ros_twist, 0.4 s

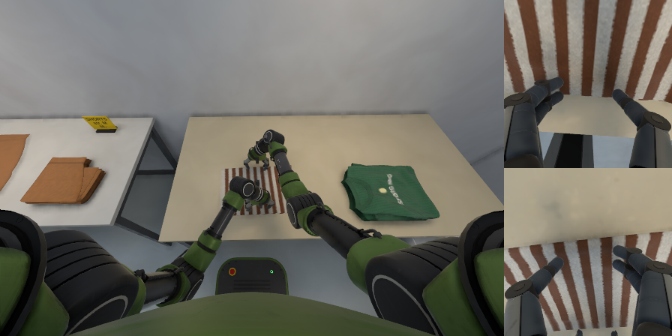R 627 -23 837, 0 0 -100, 4 -100 0, 72, tips 0 -45 146, 12 44 146, -12 44 147. L 398 -34 837, 0 0 -100, 3 -100 0, 72, tips 0 45 146, 12 -44 147, -12 -44 147. Base. Head 0 57. Camera 103 0 1651, 54 0 -84, 0 -100 0

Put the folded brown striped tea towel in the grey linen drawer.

right_twist: {linear: {x: -0.001, y: 0.000, z: -0.021}, angular: {x: -0.02, y: 0.00, z: 0.01}}
right_gripper: {position: 0.073}
right_thumb: {thumb_x: 0.000, thumb_y: 0.000, thumb_z: 0.000}
right_index: {index_x: 0.000, index_y: 0.000, index_z: 0.000}
right_middle: {middle_x: 0.000, middle_y: 0.000, middle_z: 0.000}
left_twist: {linear: {x: 0.009, y: -0.003, z: -0.024}, angular: {x: 0.00, y: 0.02, z: 0.02}}
left_gripper: {position: 0.073}
left_thumb: {thumb_x: 0.000, thumb_y: 0.000, thumb_z: 0.000}
left_index: {index_x: 0.000, index_y: 0.000, index_z: 0.000}
left_middle: {middle_x: 0.000, middle_y: 0.000, middle_z: 0.000}
cmd_vel: {linear: {x: 0.000, y: 0.000}, angular: {z: 0.000}}
head: {pan: 0.00, tilt: 0.00}
